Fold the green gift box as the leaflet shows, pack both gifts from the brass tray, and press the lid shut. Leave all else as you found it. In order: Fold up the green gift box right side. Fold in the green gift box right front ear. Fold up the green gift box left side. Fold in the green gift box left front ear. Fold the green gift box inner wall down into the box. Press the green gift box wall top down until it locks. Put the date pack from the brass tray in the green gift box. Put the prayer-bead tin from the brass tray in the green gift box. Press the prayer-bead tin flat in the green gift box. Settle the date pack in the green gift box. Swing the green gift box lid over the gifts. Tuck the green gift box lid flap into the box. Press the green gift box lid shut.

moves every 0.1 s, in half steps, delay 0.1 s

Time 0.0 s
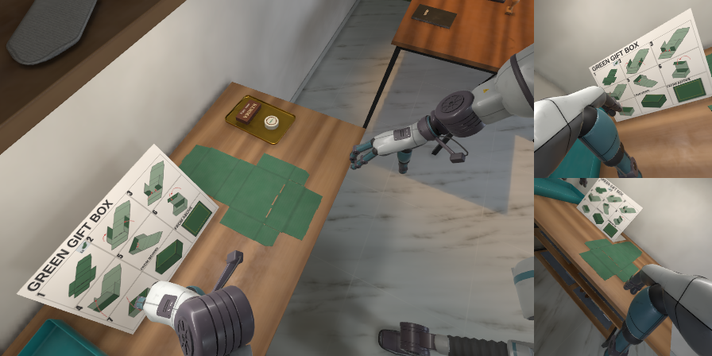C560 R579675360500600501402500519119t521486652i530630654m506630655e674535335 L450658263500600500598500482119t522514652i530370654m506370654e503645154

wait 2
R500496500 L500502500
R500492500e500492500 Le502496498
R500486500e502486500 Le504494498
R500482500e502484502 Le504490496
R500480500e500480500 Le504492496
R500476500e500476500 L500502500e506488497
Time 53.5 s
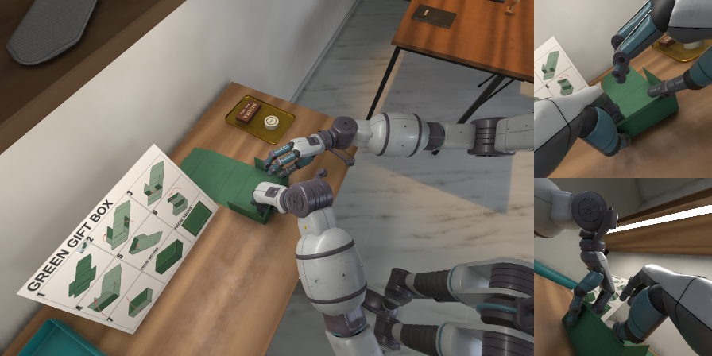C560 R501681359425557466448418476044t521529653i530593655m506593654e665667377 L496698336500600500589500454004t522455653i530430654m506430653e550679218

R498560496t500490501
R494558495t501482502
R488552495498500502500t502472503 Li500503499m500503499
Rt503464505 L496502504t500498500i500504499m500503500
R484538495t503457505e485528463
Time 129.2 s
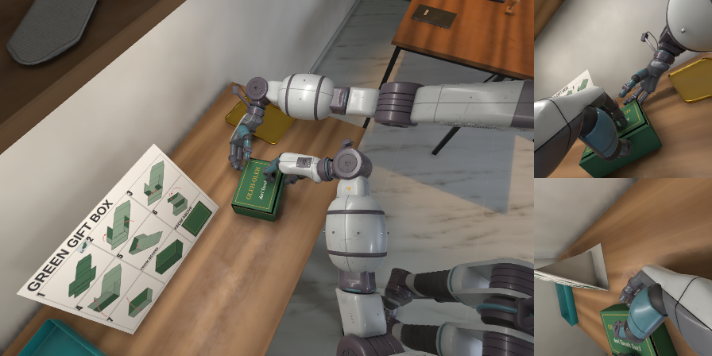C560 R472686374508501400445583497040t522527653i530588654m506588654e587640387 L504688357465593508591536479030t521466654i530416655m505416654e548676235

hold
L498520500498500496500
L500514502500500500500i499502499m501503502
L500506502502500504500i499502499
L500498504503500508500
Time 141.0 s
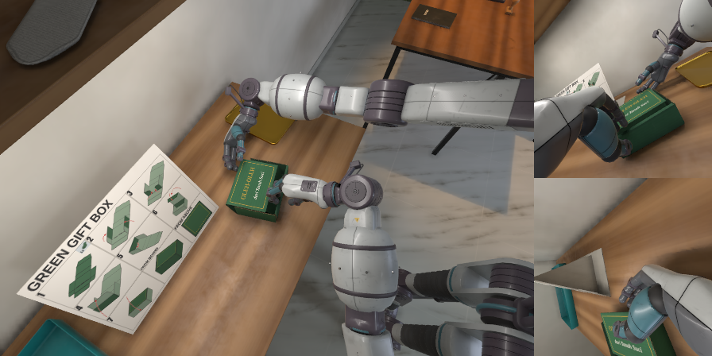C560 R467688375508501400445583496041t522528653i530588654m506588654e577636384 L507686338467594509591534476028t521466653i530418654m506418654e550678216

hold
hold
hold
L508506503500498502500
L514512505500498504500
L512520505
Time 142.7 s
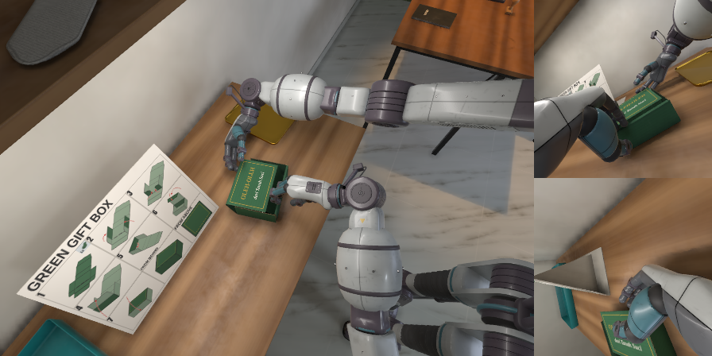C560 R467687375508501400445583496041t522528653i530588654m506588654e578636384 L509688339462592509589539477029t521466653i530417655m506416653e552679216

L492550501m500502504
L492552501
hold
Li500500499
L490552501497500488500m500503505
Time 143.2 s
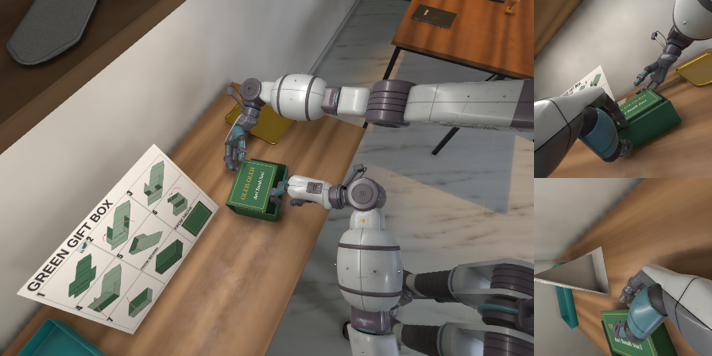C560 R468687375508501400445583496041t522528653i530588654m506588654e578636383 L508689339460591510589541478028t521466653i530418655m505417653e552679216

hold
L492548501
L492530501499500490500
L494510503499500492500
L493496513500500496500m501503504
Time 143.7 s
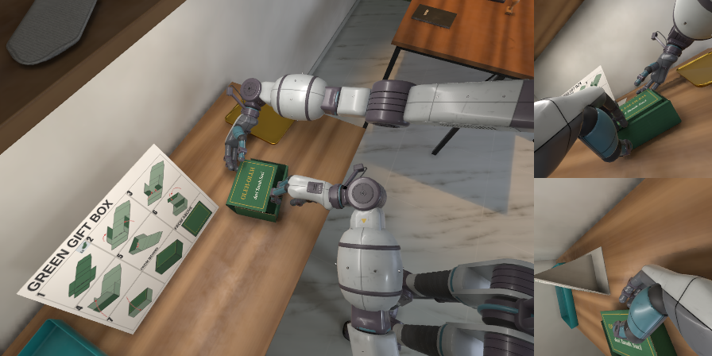C560 R468688375508501400445583496041t522528653i530588654m506588654e578636384 L509688339460591509589541478028t521466653i530418654m505417654e552679216

L496488526502502502500e492494521
L503492553505502511500m501498502e495494538
L508502571506500519500m500499498e501496552
L513514579506500523500m500498497e509498561
L511516577506500525500m499499496e509498557
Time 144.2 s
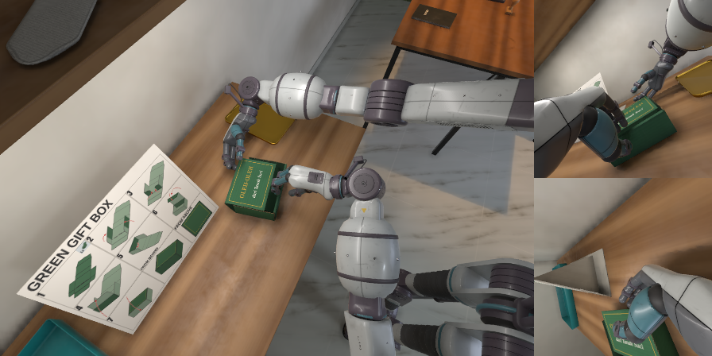C560 R466686376508501400445583497041t522528653i530588654m506588654e578636384 L508686346455589511586546478027t521466653i530418654m506419659e551679224

L502516562506502521500
R499506492 L492518541505502514500
R498504460 L492516519
R495502421 L497510506502500502500
R497500401
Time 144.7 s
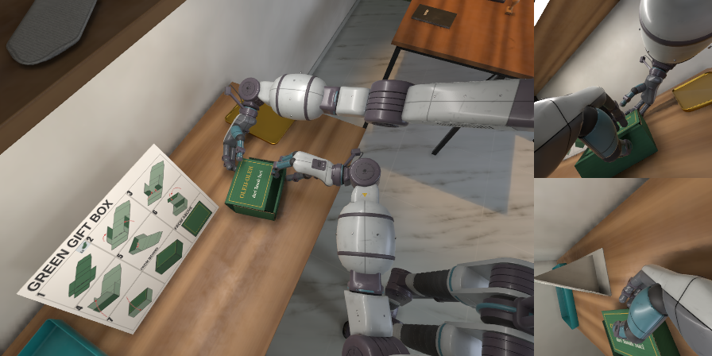C560 R466687373508501400445583497041t522528653i530588654m506588654e579637384 L507689362440579514577561481028t521466653i530418654m505418654e552678234

R497498405e533540487
R497498440
hold
R500506500
hold
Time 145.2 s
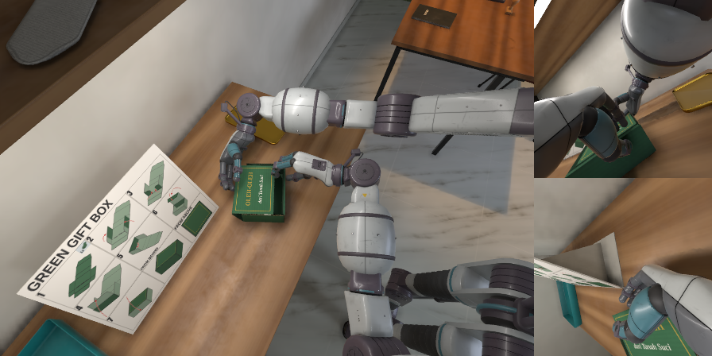C560 R465686355508502400445583497041t522528653i530588654m506588654e586645381 L507689362440579515576562481028t521466653i530418654m505418654e552678234

hold
hold
hold
R502506500 L502504498
hold
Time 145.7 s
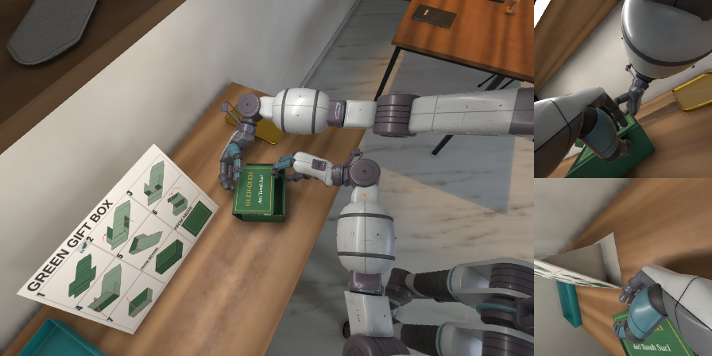C560 R465686355508501400445583496041t522528653i530588654m506588654e586645381 L507689362440579515576562481028t521466653i530418654m505418654e552678234

hold
hold
L502502476
L502502456
R500502498 L499502448e493502447
L494500457e488498459
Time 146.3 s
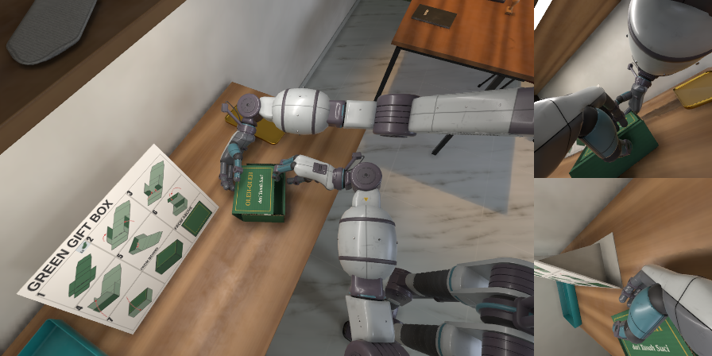C560 R465687356508501400445583496041t522528653i530588654m506588654e586645381 L508690357440579515577561481028t521466653i530418654m505418654e553679230

R504502498 L492502475
R510506501 L493504491
R512504503 L494502499
R510500503 L494500501
R508502501
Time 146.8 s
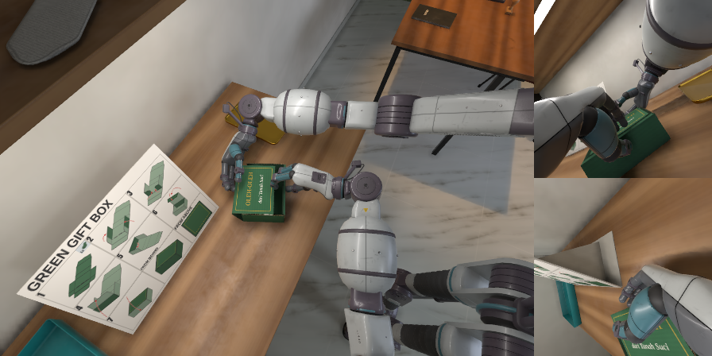C560 R467687355508501400445583496041t522528653i530588654m506589655e587646382 L506690352440579515577561481028t521466653i530418654m505418654e551679224

hold
hold
Rm500497499
hold
R504500498m500496499 L496502500
R506500499m499496499 L492502499t500497500
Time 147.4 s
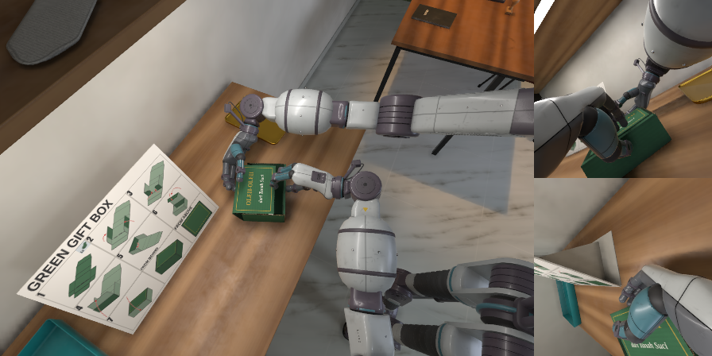C560 R467687355508501400445583497041t522528653i530588654m506590655e588647382 L506689352440579515577561481029t522468653i530418654m505418654e551679224

R510498499 L490502499
R512500499m499495499 L488504501
L488504501t499495499
R508502499m499492499 Lt499494499
hold
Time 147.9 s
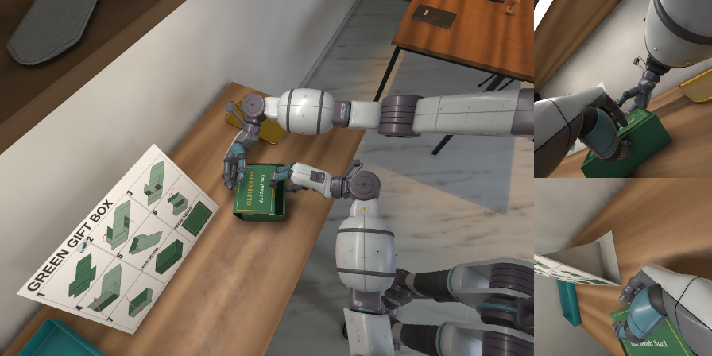C560 R468686355508501400444583497043t522528653i530588654m507593655e590647382 L505689352441579515577561481031t522470654i530418654m505418654e550678224

Rm498490498 Lt499492499
R506504499m498489497
Rm498488497 L490504499t499491499
R512504501m499487497 L486504499
R516502501m499487497 L482504496t499490498
R520502502 L480504496
R518504502m499487496 L478506496t499488498
R514504503
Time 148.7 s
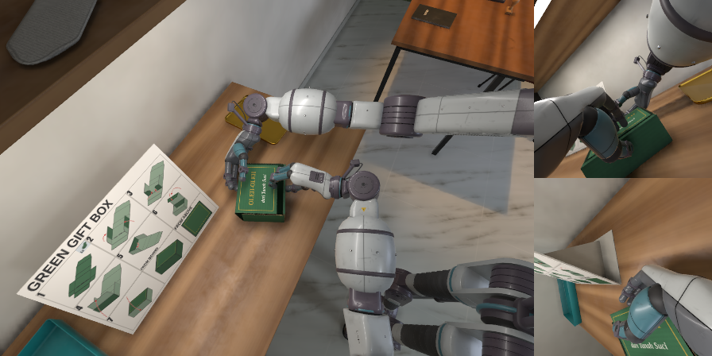C560 R470686355508501400443582497042t522528653i530588654m506591655e592648383 L505689352442580515577560481032t522470654i530418654m505418654e550678224

Rm498487496 Lt498487498
Lt498486497
hold
Lt497485497
Rm499488496
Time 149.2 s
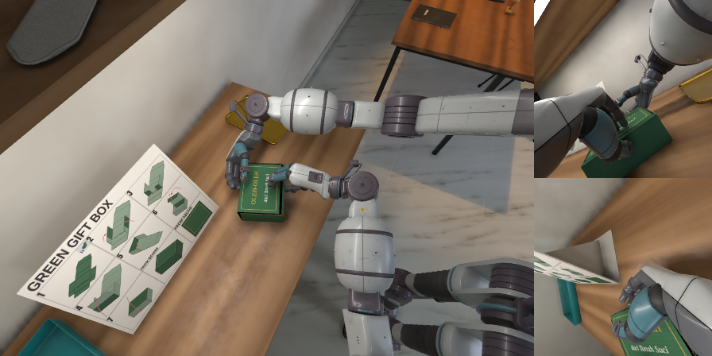C560 R471686356507501400443582497041t522527653i530588654m506589655e593649383 L504689352442580515577560481030t523469654i530418654m505418654e550678224

Lt497485497
Lt497485497
hold
Rm499488495 L484502499t497485497
Lt496485497
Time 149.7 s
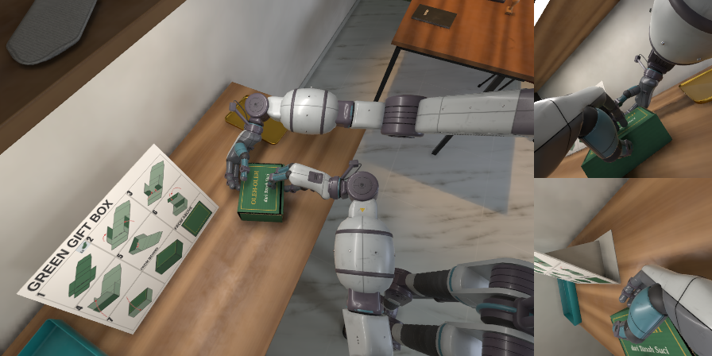C560 R470686356507501400443582497041t522527653i530588654m506589655e593649383 L504689352442580515577560481029t522468653i530418654m505418654e550678224

hold
Rm499488496 Lt497485497
hold
hold
Lt497486496
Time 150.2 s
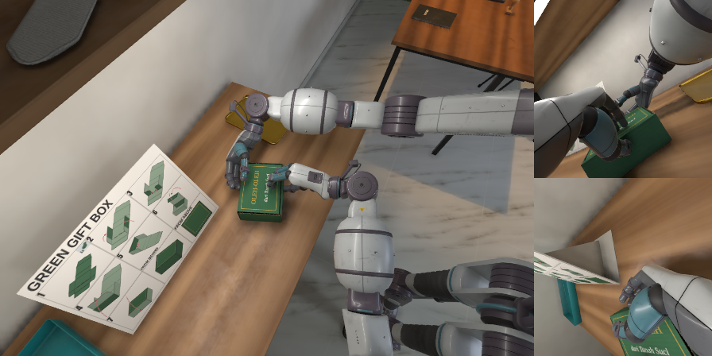C560 R470686356507501400443582497041t522527653i530588654m506588654e593649383 L504689352441580515577560481028t521466654i530418654m505418654e550678224

hold
R510504499
R512504499m500488496
hold
L490502497t498486497
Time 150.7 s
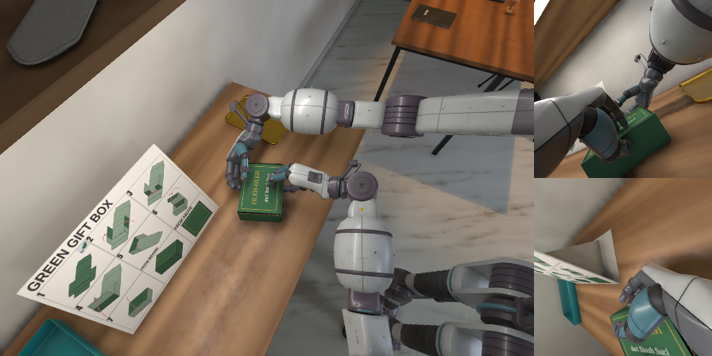C560 R471686356507501400443582497041t522527653i530588654m506588654e593649383 L504690352441580515577560481028t521466653i530418654m505418654e550678224

R502504500 L496500498
R498504502m498488497 L502500498
R492502503 L508500499t498488497
R494500503 L508500499
Rm500495498 Lt500493498
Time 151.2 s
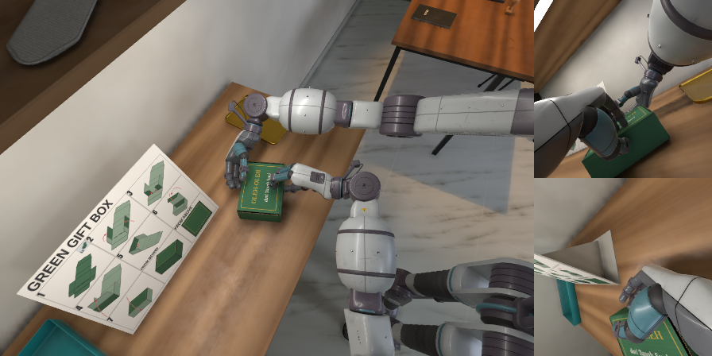C560 R470686356508501400444583497037t522527653i530588654m505581653e592648383 L506689351441579515577561481022t519460652i530418654m505417654e551679224

Rm500498499 Lt501496499m501501500
Rm500501500 Lt501498499
Rm500502500 Lt501500500
Rm500503501 Lt501501500m500501500
Rm501503501 Lt501503500
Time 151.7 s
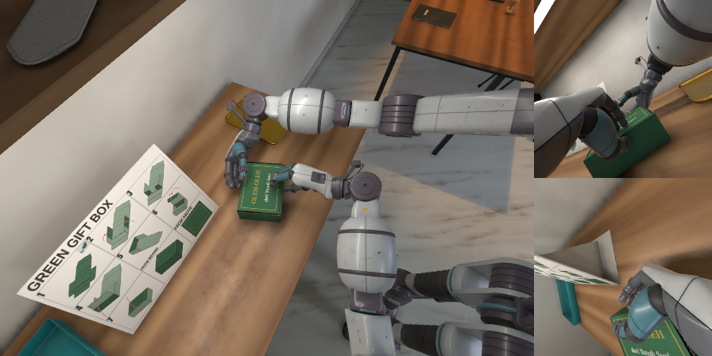C560 R470686356508501400445583496037t522528653i530588654m505582653e591647383 L506689351440579515577561481021t520459652i530418654m506418654e551679224

Rm501504501 Lt501503501
R498500502m501504501 L506496499t501504501
R494500503 L514490495t501504501
R493498505m500502501 L516488495499496492500t501504501e505502509
R493498505 L514488495498492482500
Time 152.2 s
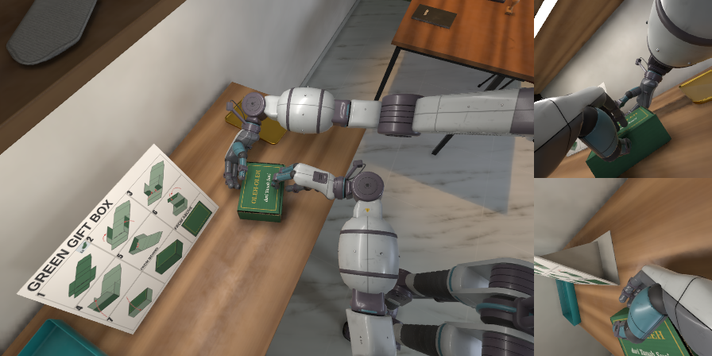C560 R469686357508501400445583496040t522528653i530588654m506587654e590647383 L508688351441579514577561481026t521464653i530418654m506418654e552679223

R495498506 L508486497496488476500
R493498505 L508490497495486471500t500501500
R495500506 L506490499493484469500
R493498505 L508490499495486471500
L504492498496490482500
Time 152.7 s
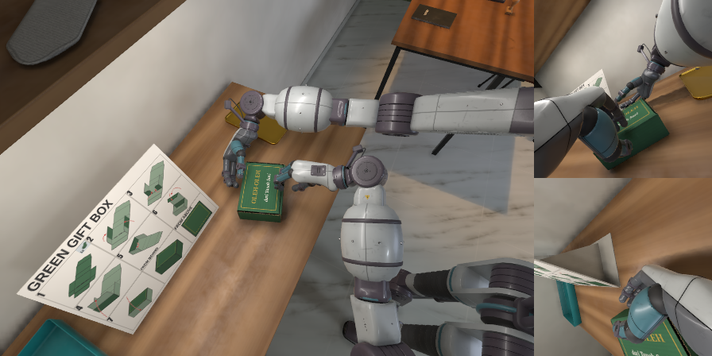C560 R468686358508501400445583496040t522528653i530588654m506588655e588646383 L511686350459591506590541489028t522467653i530418654m506418654e556680231

hold
L500500500498498498500
L500500500
hold
hold
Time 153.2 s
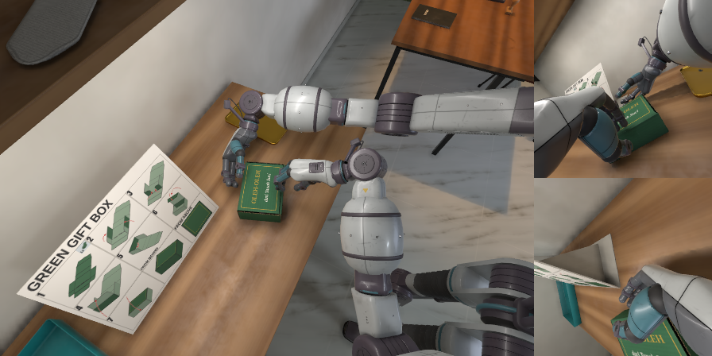C560 R467686358508501400445583496040t522528653i530588654m506588655e587645382 L511686349465593503593536491028t522467653i530418654m506418654e558680235

hold
R500498502 L500498500
hold
L500498502
hold
hold
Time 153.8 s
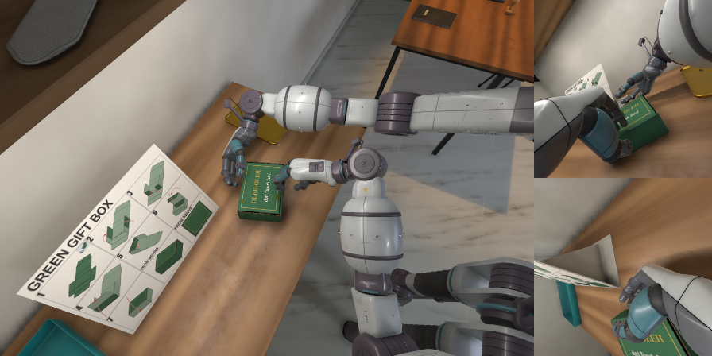C560 R467686359508501400445583496040t522528653i530588654m506588655e587645383 L511685349464593503593536491028t522467653i530418654m506418654e558680236

hold
L498506498
L498514498500502500500
L498524498e495500488
L498526500
L498528500
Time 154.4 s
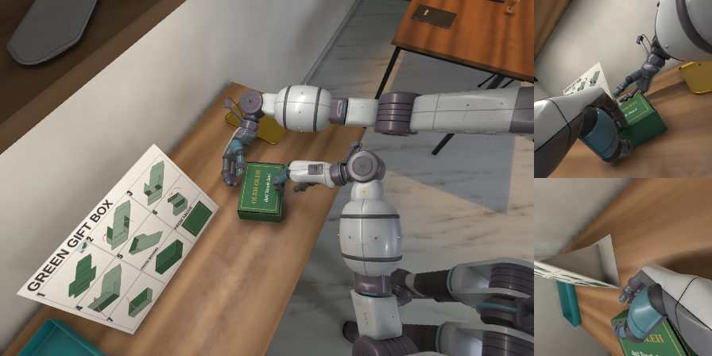C560 R467686359508501400445583496040t522528653i530588654m506588655e587645383 L511688349464593503593536490028t522467653i530418654m506418654e558681234

L500534500
L500534500i500500501m500500501
hold
hold
Lm500503501
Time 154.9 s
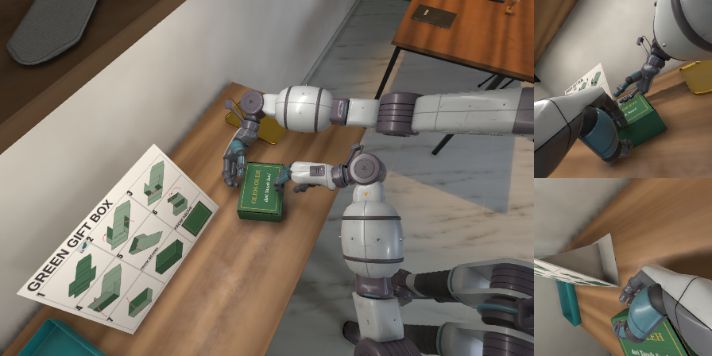C560 R468686358508501400445583496040t522528653i530588654m506588655e587645382 L511689349462592505592539491031t522467653i530416655m506415654e558680233

Li500503500
R495494512 L494524501m500504501
R493488528 L494512499i501503500
R496478544t500496501i500504501m500505500 L496498500m500504501
R501472554t500492501i500507501m500508500 L498484498i501503499m500504501
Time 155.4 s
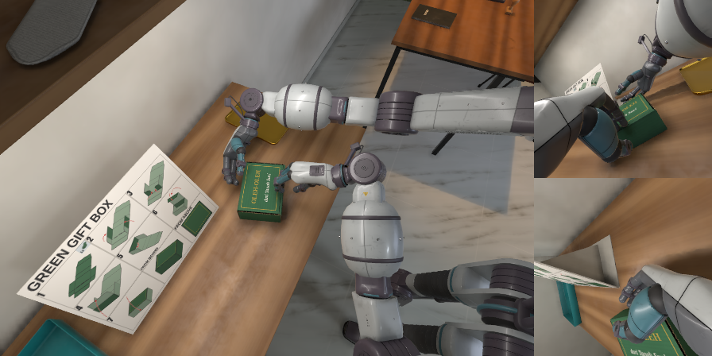C560 R468685360508501400445583496040t522528653i530588654m506588655e587645383 L511689349462592504592538490030t522467653i530417655m506416654e558681234

R510462563t500490500i500510500m500510500 L509468489t500504500i500498499m500499501e496498502
R521454574t500491500i500509500m500509500 L527452472t500507500i500492500m500492500e497498492
R528452585 L540446457t500510500i499488500m500488499e504502482
R530450589t500497500 L547446452t500511500i499488500m500487499e510504481
R530452589 L547446452t500510500i500489500m500489499e510504483
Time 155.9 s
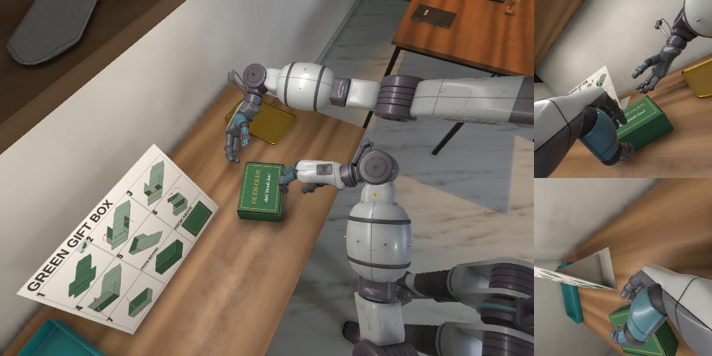C560 R471675377508501400445583497064t521516654i530600655m506601655e587638390 L515680345464593504593536490041t522473653i530411655m506412655e558681232

R528452591 L547446452e509504487
R524462570 L536456461i500497500m500497500e507502493
R513482537 L520480478
hold
hold
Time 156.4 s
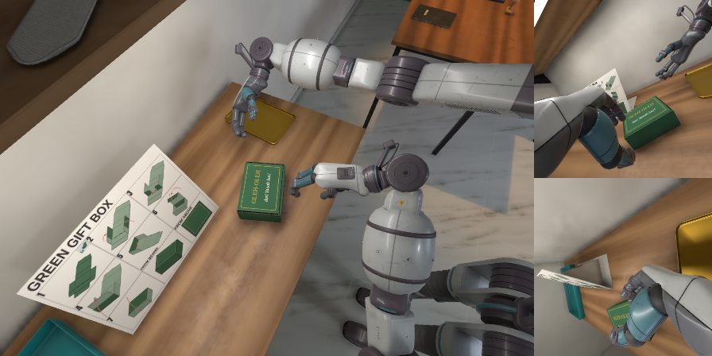C560 R477665396508501400445583497066t521515653i530601655m506601655e588629397 L525669335464593504593536490062t521483653i530401654m506401654e560682229

hold
hold
L502500500
R502502498
L502500500
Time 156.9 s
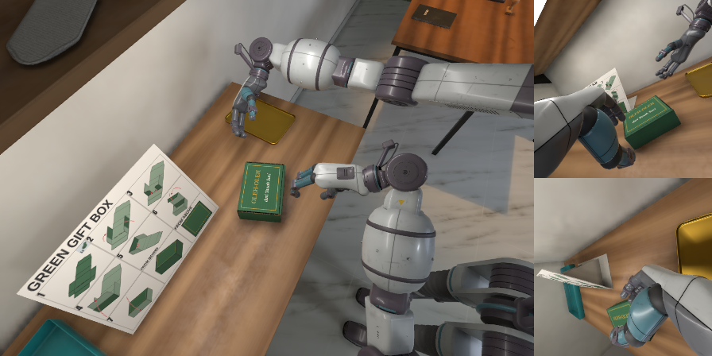C560 R477665396508501400445583496066t521515653i530601655m506601655e587629397 L525669335464593504593536490062t522483653i530401654m506401654e560682229

hold
hold
R500502500
hold
hold
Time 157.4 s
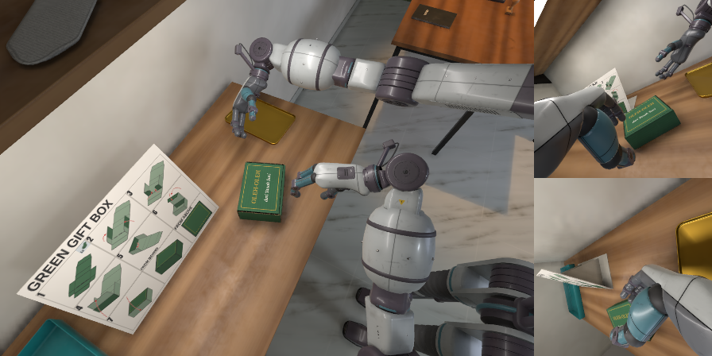C560 R477665396508501400445583496066t521515653i530601655m506601655e588629397 L525669335464593503593536490062t522483653i530401654m506401654e560682229

R500502500
hold
hold
hold
hold
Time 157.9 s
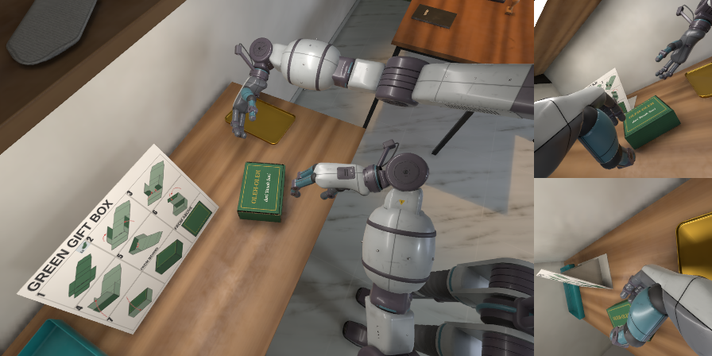C560 R477665396508501400445583496066t521515653i530601655m506601655e587629397 L525669335464593503593536490062t522483653i530401654m506401654e560682229

done
